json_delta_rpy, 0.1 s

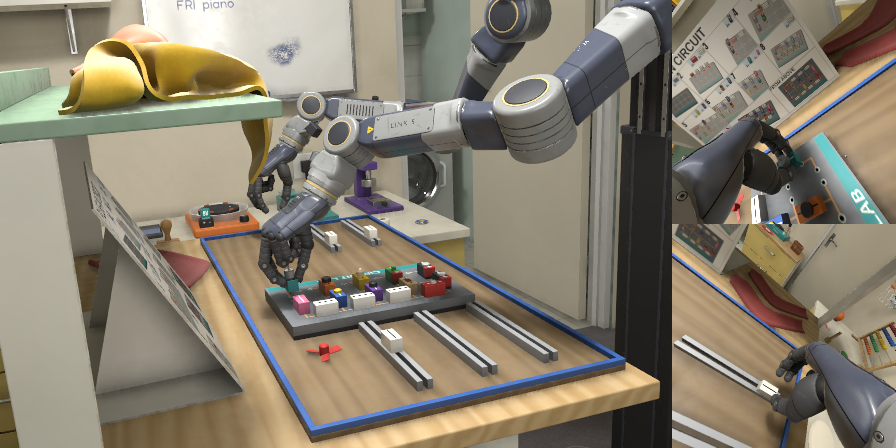R 545 -477 87, -1 0 -100, 100 -1 -1, 26, tips 15 26 124, 24 67 125, 6 68 125, -10 40 66, -21 39 59. L 631 -18 69, 0 1 -100, -100 0 0, 13, tips 15 -33 124, 24 -61 125, 6 -61 125, -10 -42 56, -22 -42 51. Base. Camera 881 1039 424, -29 -92 -24, -95 32 -6

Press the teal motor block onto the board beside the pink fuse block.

{"left": {"position": {"x": 0.4, "y": 0.8, "z": -3.0}, "rotation": {"roll": -0.6, "pitch": -1.5, "yaw": 0.0}, "grip": 0.00}}
